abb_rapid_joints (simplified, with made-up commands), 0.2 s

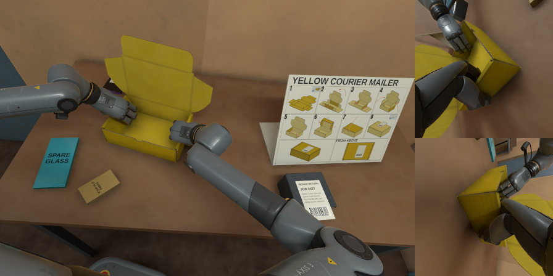R joints 38 57 -67 109 43 -23 -33, 580 -83 28, 62 2 -78, -3 100 1, 5, tips 16 37 123, 25 58 124, 6 58 123, -14 59 121. L joints 31 56 -50 109 61 -45 -47, 577 150 32, 44 12 -89, -6 99 10, 26, tips 17 -28 123, 26 -72 125, 6 -69 125, -14 -67 121. Torso joints 644. Base. Camera 128 -215 654, 60 8 -80, 27 -96 11
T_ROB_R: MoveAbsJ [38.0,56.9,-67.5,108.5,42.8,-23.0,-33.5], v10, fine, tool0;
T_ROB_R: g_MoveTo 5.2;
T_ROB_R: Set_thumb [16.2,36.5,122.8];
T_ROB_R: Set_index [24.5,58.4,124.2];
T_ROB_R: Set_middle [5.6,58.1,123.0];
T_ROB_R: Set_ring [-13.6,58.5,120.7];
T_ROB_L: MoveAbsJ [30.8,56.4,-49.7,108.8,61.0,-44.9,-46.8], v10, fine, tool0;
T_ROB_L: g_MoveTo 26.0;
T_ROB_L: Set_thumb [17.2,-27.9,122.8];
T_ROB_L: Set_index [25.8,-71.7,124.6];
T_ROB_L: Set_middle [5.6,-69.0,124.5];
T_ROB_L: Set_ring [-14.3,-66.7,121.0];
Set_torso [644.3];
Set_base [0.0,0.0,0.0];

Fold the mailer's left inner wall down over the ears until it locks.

T_ROB_R: MoveAbsJ [37.9,56.8,-67.6,108.2,42.7,-23.1,-33.5], v10, fine, tool0;
T_ROB_R: g_MoveTo 0.0;
T_ROB_R: Set_thumb [19.2,46.5,119.8];
T_ROB_R: Set_index [24.6,55.1,122.8];
T_ROB_R: Set_middle [5.6,54.5,121.9];
T_ROB_R: Set_ring [-13.6,57.6,120.4];
T_ROB_L: MoveAbsJ [30.5,58.0,-48.7,108.0,69.4,-41.7,-53.7], v40, fine, tool0;
T_ROB_L: g_MoveTo 8.7;
T_ROB_L: Set_thumb [17.2,-33.8,121.8];
T_ROB_L: Set_index [25.8,-65.7,123.5];
T_ROB_L: Set_middle [5.6,-65.0,123.4];
T_ROB_L: Set_ring [-14.4,-65.0,121.1];
